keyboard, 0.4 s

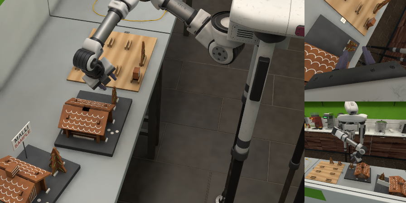R -132 1239 1409, 29 84 46, 71 -51 49, 42. Base. Camera 1383, 2 69 73, 100 -3 0

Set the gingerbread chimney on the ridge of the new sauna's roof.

> d29 f11 w50 k5 e14 j8
